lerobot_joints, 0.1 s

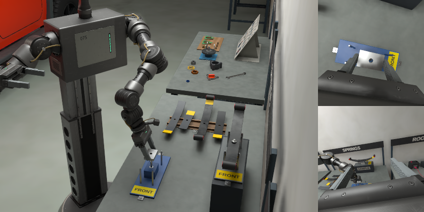R joints 10 59 54 125 -72 21 -94, 435 -429 574, 75 66 -7, 66 -75 6, 110. L joints 85 -16 -120 65 -73 -12 31, 563 -5 131, 31 23 -92, 59 -80 0, 70. Torso joints 923. Camera 1709 -862 1169, -69 54 -49, 62 78 0
{"right_j1.pos": 9.6, "right_j2.pos": 58.5, "right_j3.pos": 53.6, "right_j4.pos": 125.0, "right_j5.pos": -72.4, "right_j6.pos": 21.4, "right_j7.pos": -93.6, "right_grip.pos": 100, "left_j1.pos": 85.2, "left_j2.pos": -16.1, "left_j3.pos": -120.2, "left_j4.pos": 64.9, "left_j5.pos": -73.4, "left_j6.pos": -12.2, "left_j7.pos": 31.1, "left_grip.pos": 64, "t1.pos": 923.1}

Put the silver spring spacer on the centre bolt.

{"right_j1.pos": 9.6, "right_j2.pos": 58.5, "right_j3.pos": 53.7, "right_j4.pos": 125.0, "right_j5.pos": -72.5, "right_j6.pos": 21.5, "right_j7.pos": -93.7, "right_grip.pos": 100, "left_j1.pos": 84.4, "left_j2.pos": -16.5, "left_j3.pos": -120.7, "left_j4.pos": 63.7, "left_j5.pos": -72.9, "left_j6.pos": -12.3, "left_j7.pos": 30.5, "left_grip.pos": 55, "t1.pos": 923.1}
